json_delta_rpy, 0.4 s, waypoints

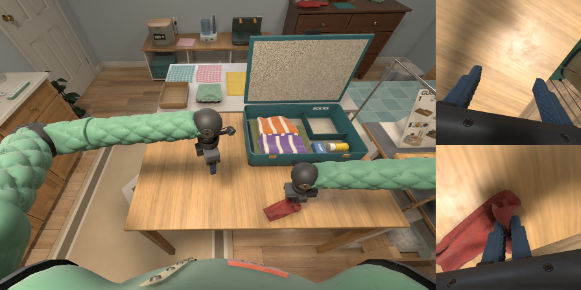R 430 -343 852, 0 -19 -98, -3 -98 19, 9. L 507 15 1022, 0 0 -100, -96 -27 0, 71. Base. Head 0 52. Camera 121 -21 1622, 62 1 -79, 0 -100 -1

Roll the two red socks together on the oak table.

{"right": {"position": {"x": -3.8, "y": 18.3, "z": 8.1}, "rotation": {"roll": -10.0, "pitch": 0.7, "yaw": 6.4}, "grip": 0.06}, "base": {"forward": 0.0, "left": -0.1, "turn_left": 0.0}}
